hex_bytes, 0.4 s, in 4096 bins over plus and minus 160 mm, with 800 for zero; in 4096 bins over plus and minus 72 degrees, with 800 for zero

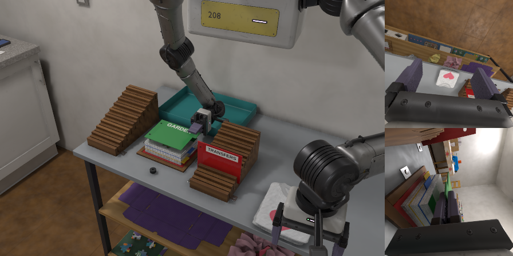R 4 854 1192, -50 7 -86, -4 -100 -6, 2. L 206 556 434, 0 100 0, -92 0 40, 94. Base. Camera 943, 0 57 82, 100 0 0

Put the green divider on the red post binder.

7E884A8087D880C8BAFF9800800800800800800000800800800
